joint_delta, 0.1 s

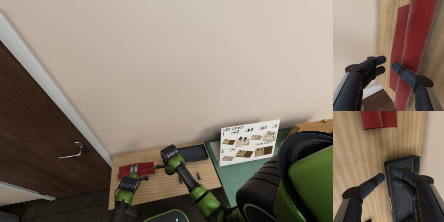R joints -18 -9 100 7 -106 27, 412 -126 927, 40 -6 -92, 91 -13 40, 14, tips 0 -16 145, 12 15 146, -12 15 146. L joints -27 -16 97 -5 -67 20, 454 83 914, 80 -12 -59, -58 9 -81, 10, tips 0 14 146, 12 -13 147, -12 -13 146. Torso joints 825. Base. Camera 107 -22 1828, 63 -19 -75, -29 -96 0

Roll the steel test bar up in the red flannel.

R501501498500500499499t500500500i500500500m500500500 L514533456504511485499t500500500i500500500m500499500 B500500500
